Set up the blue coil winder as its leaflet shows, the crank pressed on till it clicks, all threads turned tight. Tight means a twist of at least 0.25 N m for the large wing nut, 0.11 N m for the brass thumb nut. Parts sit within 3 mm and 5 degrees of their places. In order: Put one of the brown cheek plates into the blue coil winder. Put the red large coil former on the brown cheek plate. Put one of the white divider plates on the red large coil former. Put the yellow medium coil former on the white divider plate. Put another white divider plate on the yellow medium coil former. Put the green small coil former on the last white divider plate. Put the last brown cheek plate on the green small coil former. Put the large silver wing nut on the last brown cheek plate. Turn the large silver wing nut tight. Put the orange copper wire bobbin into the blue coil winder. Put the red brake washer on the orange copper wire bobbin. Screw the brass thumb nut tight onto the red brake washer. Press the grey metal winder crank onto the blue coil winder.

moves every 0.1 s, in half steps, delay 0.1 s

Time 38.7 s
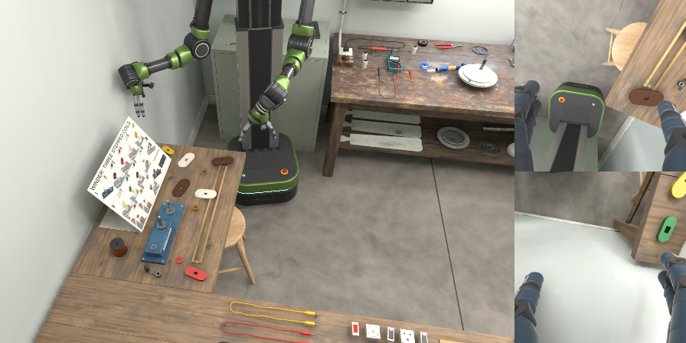C549 R354809627500600500510500401126t500425646i512574647m488574647e428746656 L497798556497600496402496480126t500575645i512426647m488426647e546740643

R501498501 L501498501
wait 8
R506498503
R524496505497498503500
R548492506494494508500
R572490508488492520500
R586488511483490531500
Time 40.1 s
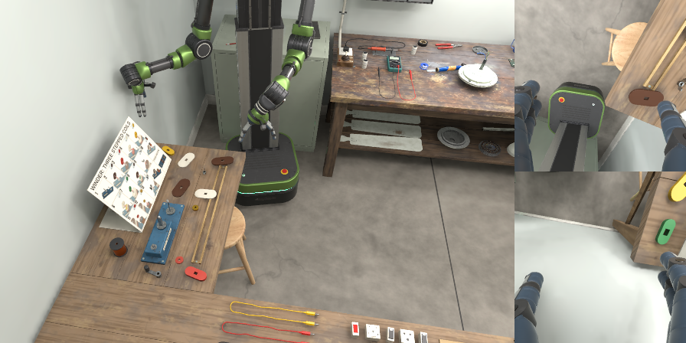C549 R359808627496600498513498401126t500425646i512574647m488574647e435748660 L497798556497600496402496480126t500575645i512426647m488426647e546740643

R593488513480490536500 L504498504
R590488513480490539500
R576490510478492541500
R559492507478494538500
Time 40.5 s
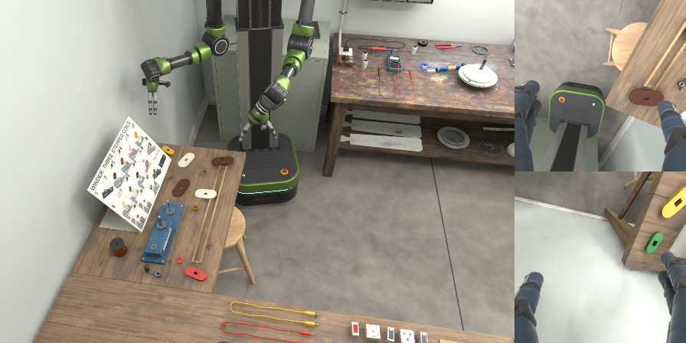C549 R371807629479597488518492402126t500425646i512574647m488574647e455749675 L498798556497600496402496480126t500575645i512426647m488426647e546740643

R538496505484496527500
R520496503490498515500
hold
hold
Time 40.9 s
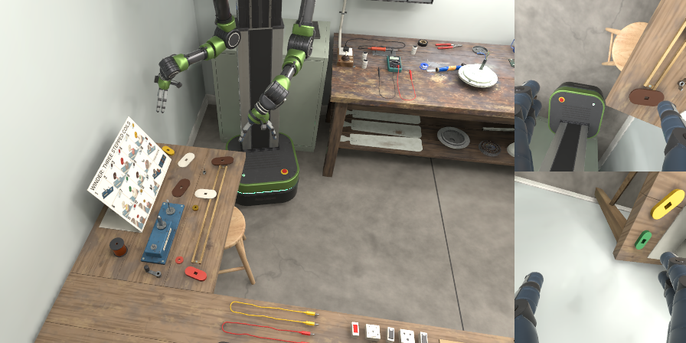C549 R377806629466592480522487403126t500425646i512574647m488574647e463748682 L497798556497600496402496480126t500575645i512426647m488426647e546740643

hold
hold
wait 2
R504498504
hold
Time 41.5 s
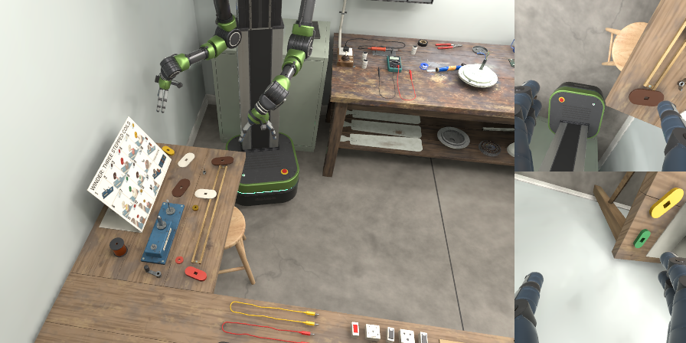C549 R377806629465592480522487403126t500425646i512574647m488574647e463748682 L497798556497600496402496480126t500575645i512426647m488426647e546740643

R504498504
hold
hold
B501501497
B505503489
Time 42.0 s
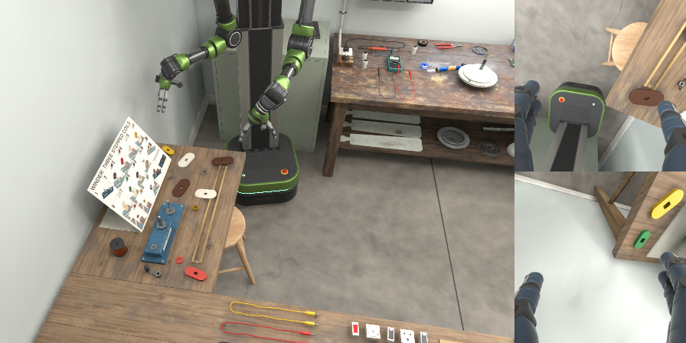C549 R377806629465592480522487403126t500425646i512574647m488574647e464748683 L497798556497600496402496480126t500575645i512426647m488426647e546740643

B510505476
B515507463
B519510451
B523512442
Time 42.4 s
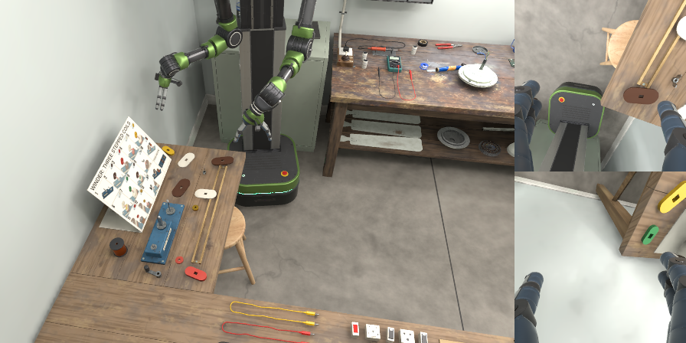C549 R375806636464592483514487402126t500425646i512574647m488574647e466748681 L489798553497600496401496488126t500575645i512426647m488426647e544740633

R502498501 B527513434
B529514428
B531515423
B532515421
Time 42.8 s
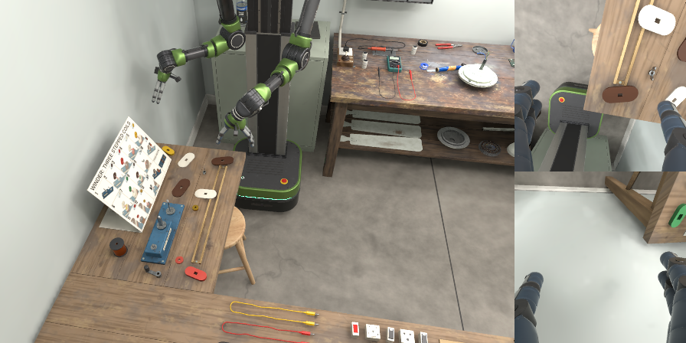C549 R372806651461592490494487401126t500425646i512574647m488574647e470748678 L467798547496600497400496508126t500575645i512426647m488426647e537740615

B532515422
B530514426
B528513431
B525512438
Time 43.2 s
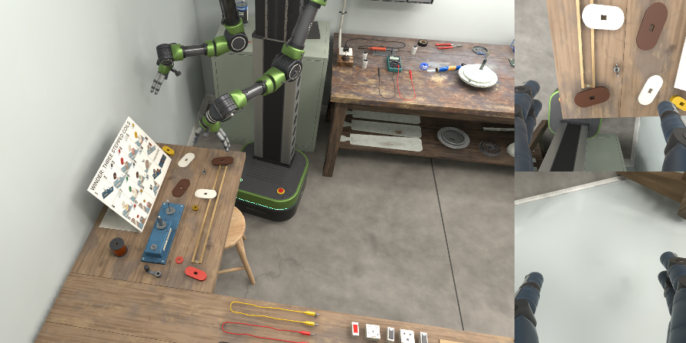C549 R372806669460592499472487405126t500425646i512574647m488574647e474748673 L441798546495600498405496530126t500575645i512426647m488426647e525740597

B521511446
B516509457
B512506469
B507504482
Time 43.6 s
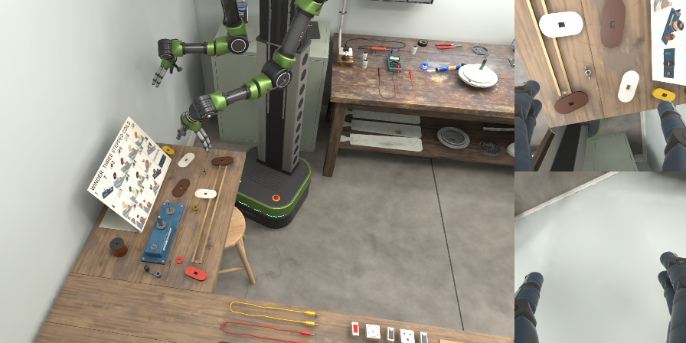C549 R374806681460592505458487410126t500425646i512574647m488574647e475748670 L424798549495600498410496544126t500575645i512426647m488426647e516740588

B502502492
B499504491
B499509481
B499515467
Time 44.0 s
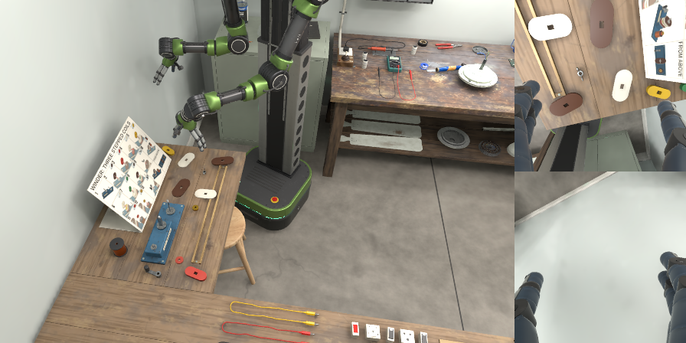C549 R376806685460592507454487412126t500425646i512574647m488574647e478748670 L421798552495600498412496547126t500575645i512426647m488426647e515740587

B499520456
B498525446
B498529437
B498531430
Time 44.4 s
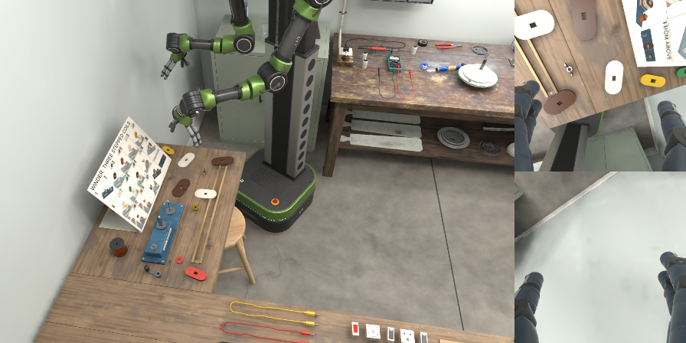C549 R390806699462592512443487419126t500425646i512574647m488574647e489748671 L416798561495600499419496559126t500575645i512426647m488426647e513740582

L502498502 B499533425
B498535422
B498535421
B498535422
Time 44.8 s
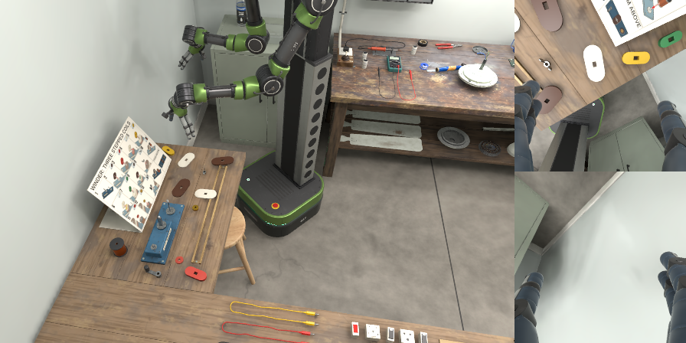C549 R415806719465592520426487434126t500425646i512574647m488574647e505748669 L409798578495600500435496576126t500575645i512426647m488426647e509740577

B499534425
B499531430
B499528436
B498524445
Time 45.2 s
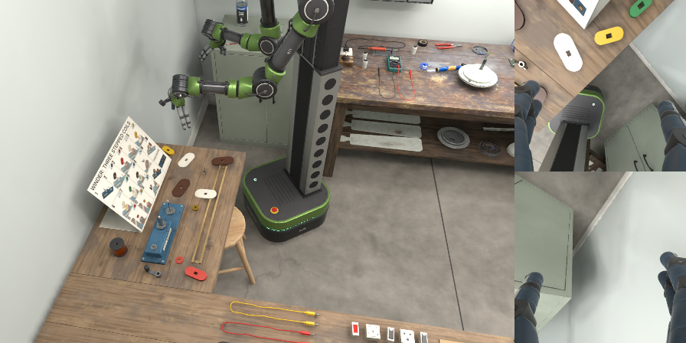C549 R445806732471591528413487453126t500425646i512574647m488574647e520748663 L407798597495600502454496589126t500575645i512426647m488426647e503740573

B498520455
B499515466
B499510478
B499504489
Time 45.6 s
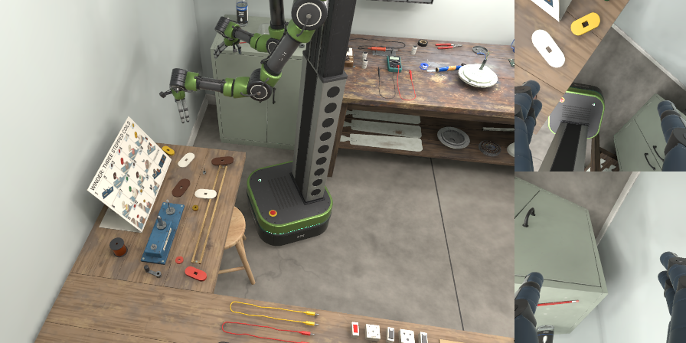C549 R459806736474591531408487462126t500425646i512574647m488574647e526748660 L407798605495600502464496593126t500575645i512426647m488426647e501740571

B498501491
B496500480
B493500464
B491500450
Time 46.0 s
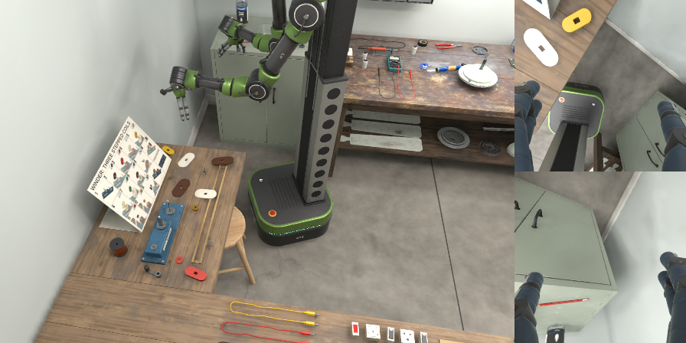C549 R466806740476592532406487467126t500425646i512574647m488574647e531748661 L407798612495600502468496595126t500575645i512426647m488426647e500740574

B489501439
B487501432
B486501429
B486501430
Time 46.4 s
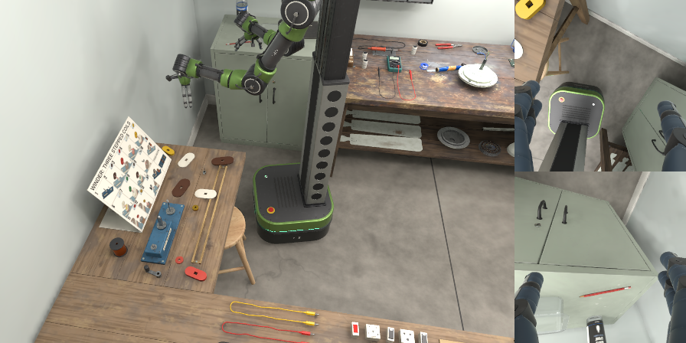C549 R499806755483592536402487487126t500425646i512574647m488574647e544748664 L414798642496600503489496599126t500575645i512426647m488426647e497740585

B488501435
B490501444
B492501457
B494500472
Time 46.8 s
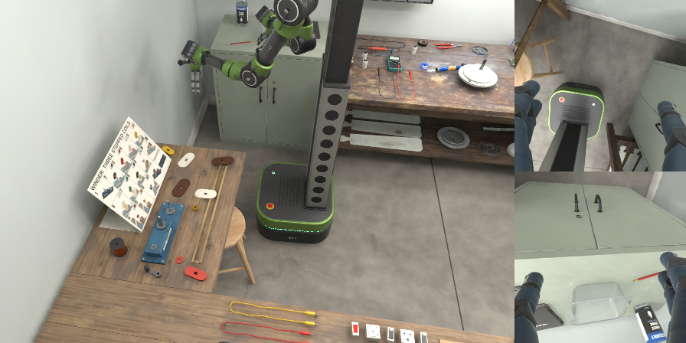C549 R524806762489592539401487503126t500425646i512574647m488574647e555748665 L423798663496600504504497600126t500575645i512426647m488426647e496740595

hold
hold
hold
hold
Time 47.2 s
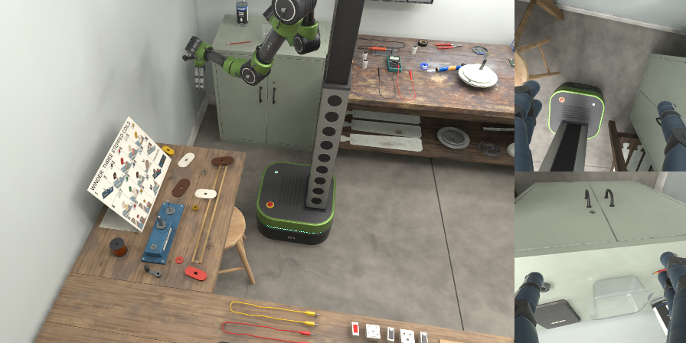C549 R529806763490592539401487506126t500425646i512574647m488574647e557748665 L426798668496600504508496600126t500575645i512426647m488426647e496740596

hold
R504498498
hold
hold
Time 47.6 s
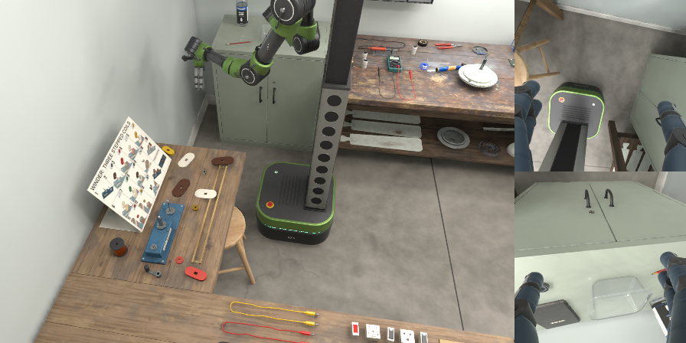C549 R529806763490592539401487506126t500425646i512574647m488574647e557748665 L426798667496600504508496600126t500575645i512426647m488426647e496740596

hold
hold
E507499
E526498
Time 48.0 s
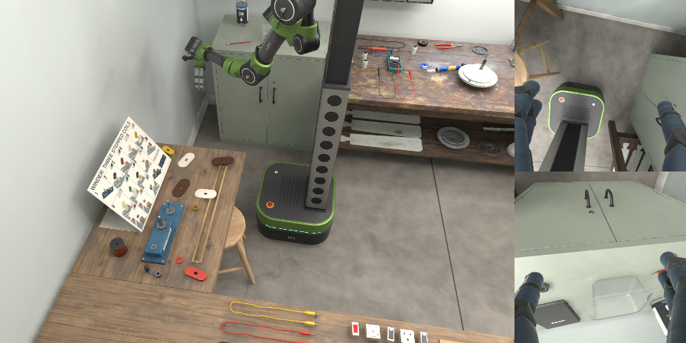C549 R529806763490592539401487506126t500425646i512574647m488574647e557748665 L425798667497600504508496600126t500575645i512426647m488426647e496740596

E555495
E588492
E617489
E640487
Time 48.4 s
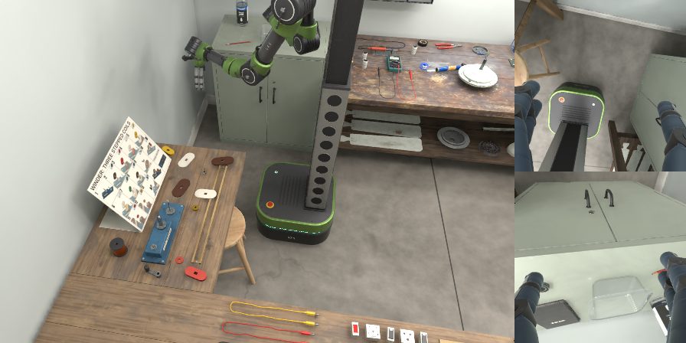C549 R529806763490592539401487506126t500425646i512574647m488574647e557748665 L426798667496600504508496600126t500575645i512426647m488426647e496740596

E652486
E654485
E646486
E627488
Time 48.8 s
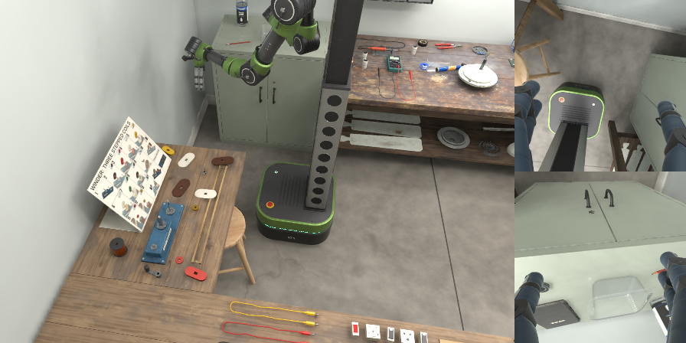C549 R529806763490592539401487506126t500425646i512574647m488574647e557748665 L425798667496600504508496600126t500575645i512426647m488426647e496740596

E600491
E565494
hold
hold
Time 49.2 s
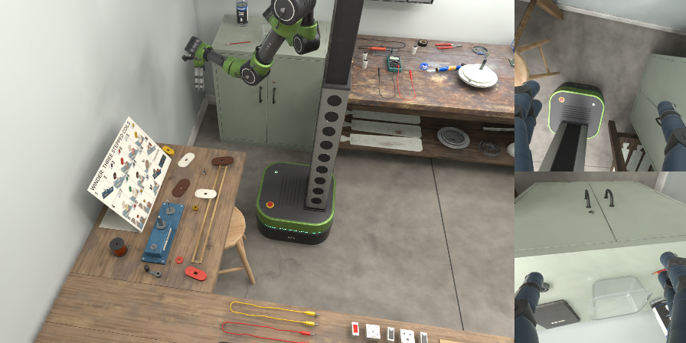C549 R529806762490592539401487506126t500425646i512574647m488574647e557748665 L426798667496600504508496600126t500575645i512426647m488426647e496740596

hold
hold
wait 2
L502498494501500502500t500499500i500501500m500501500
L501496473509494511500t500491500i500509500m500509500
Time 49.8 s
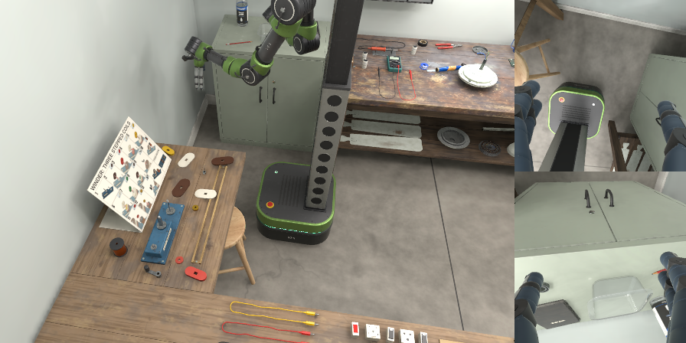C549 R529806763490592539401487506126t500425646i512574647m488574647e557748665 L426798667496600504508496600126t500575645i512426647m488426647e496740596

L502492451519488520500t500488500i500512500m500512500
L502488428527484529500t500489500i500511500m500511500
L502482413532480534500t500489500i500511500m500511500
L500478398531478538500t500489500i500511500m500511500
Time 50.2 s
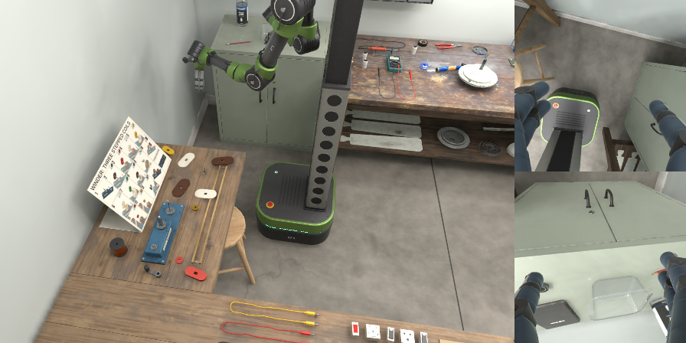C549 R529806763490592539401487506126t500425646i512574647m488574647e557748665 L425797661486598513503487599108t500563646i512438647m488438647e507746586

L499476385529474535500t500489500i500511500m500511500
L497474372523470527500t500489500i500511500m500511500
L494474361515466519500t500489498i500511497m500511497
L493472357509464511500t500489494i500511493m500511493
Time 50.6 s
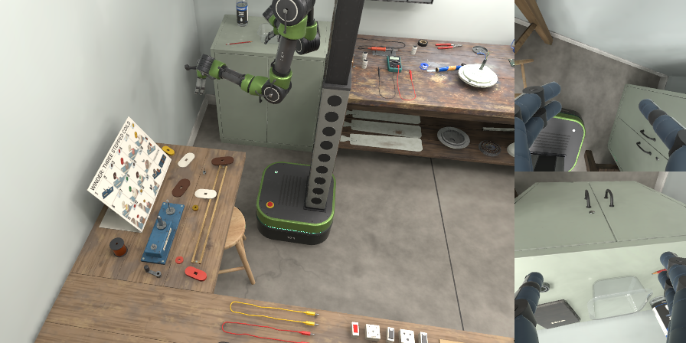C549 R529806762490592539401487506126t500425646i512574647m488574647e557748665 L424793643467591525492471596082t500550646i512451647m488451647e524749574

L492470352505464504500t500488488i500512487m500512487
L492470352502464501500t500491493i500505497m500505497
L492470352501464498500t500489497i500507499m500507499
L494470353498464499500t500497494i500503495m500503495
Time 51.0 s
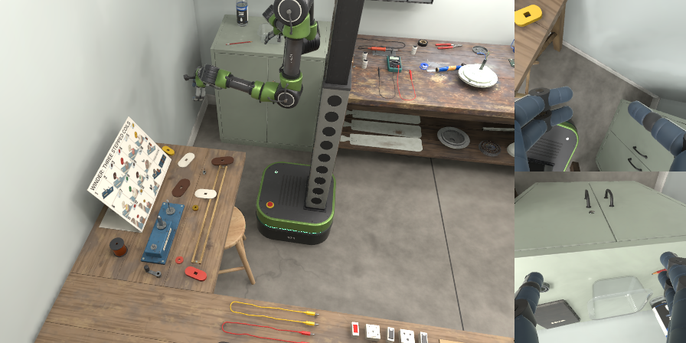C549 R529806762490592539401487506126t500425646i512574647m488574647e557748665 L422788620460589521475468591056t500536636i512463638m488463638e533749570

L492470352498464499500t500494498i500507497m500507497
L492470352498462499500t500503496i500498496m500499496
L492470352499462498500t500499499i500500499m500500499
L492472352499462498500t500492496i500506498m500506498
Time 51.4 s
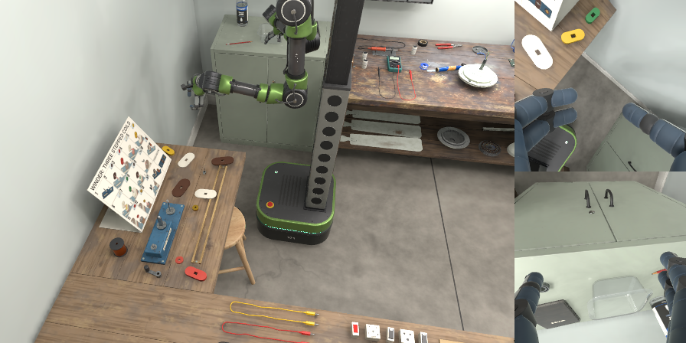C549 R529806762490592539401487506126t500425646i512574647m488574647e557748665 L420783594457589512456468584049t500533633i512467635m488468635e538749571

L492472352499462498500t500499499i500500499m500500499
L492472352498464499500t500495497i500504498m500504498
L492470352498464499500t500506500i500496498m500496498
L492470352498464499500
